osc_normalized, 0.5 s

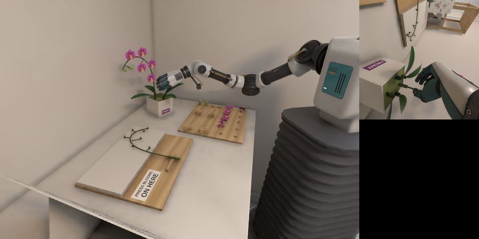R 624 -528 971, 70 -52 -49, 60 80 0, 16, tips 15 31 124, 21 62 125, 5 63 125, -12 62 122, -27 65 109. Base. Camera 729 552 1333, -17 -87 -46, -98 18 2

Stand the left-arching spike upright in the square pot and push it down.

[-0.028, -0.029, 0.027, 0.009, 0.004, 0.186, 0.67, 0.000, 0.000, 0.000, 0.000, 0.000, 0.000, 0.000, 0.000, 0.000, 0.000, 0.000, 0.000, 0.000, 0.000, 0.000, 0.000, 0.000, 0.000]
